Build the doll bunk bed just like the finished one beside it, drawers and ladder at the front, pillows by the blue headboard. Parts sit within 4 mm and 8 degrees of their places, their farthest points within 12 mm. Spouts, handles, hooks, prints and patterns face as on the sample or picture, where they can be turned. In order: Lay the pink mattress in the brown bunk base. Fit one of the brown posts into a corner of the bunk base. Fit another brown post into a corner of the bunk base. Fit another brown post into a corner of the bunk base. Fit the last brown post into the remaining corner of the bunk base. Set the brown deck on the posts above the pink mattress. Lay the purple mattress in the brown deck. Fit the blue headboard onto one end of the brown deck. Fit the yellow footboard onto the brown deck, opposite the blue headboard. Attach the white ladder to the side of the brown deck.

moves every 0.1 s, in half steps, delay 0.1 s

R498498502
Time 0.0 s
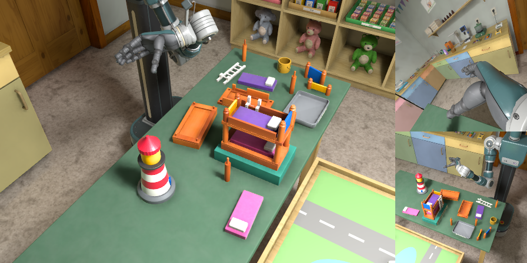C545 R452648467452532418413495549096t515488623i521606624m504606625r487607622l472604602e480691551

B500496504
B499487514
B497474527
B496462539
R496502499 B496455545
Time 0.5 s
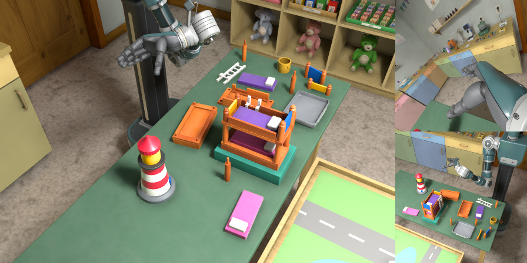C545 R455647462456532416411495545096t515488623i521606624m504606625r487607622l472604602e478691548

B496453547
B497457543
B498466535
B499478523
B499491510
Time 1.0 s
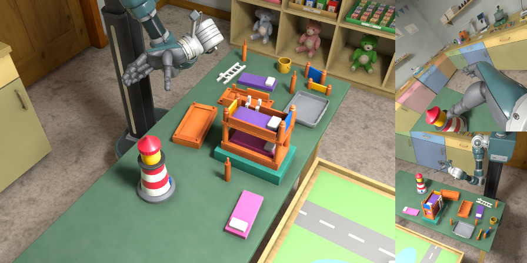C545 R462648444469533411405495531096t515488623i521606624m504606625r487607622l472604602e472691533

hold
hold
hold
R498500498
hold
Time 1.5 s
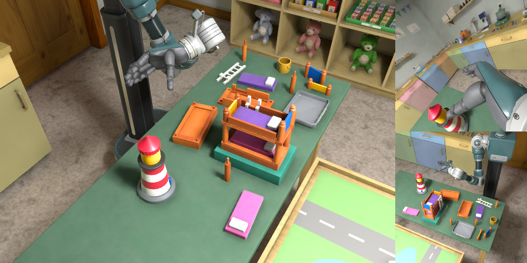C545 R463648444470532410405495530096t515488623i521606624m504606625r487607622l472604602e472691532

hold
hold
hold
Ri499500500m500493500r500499500
Ri497500500m500467494r500480501l501492504
Ri495500500m501445473r501448487l503463506
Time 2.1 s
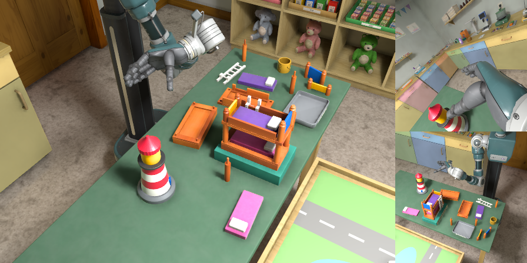C545 R463648444470532410405495530096t515488623i521606624m504605625r487606622l472604602e472691532

Ri495500500m502450457r502438457l507439486
Rm502473461r502459447l506447460
Rr502487461l505474456
Rm500498493r501499488l501497474
Rm500499495r500500498l500500491
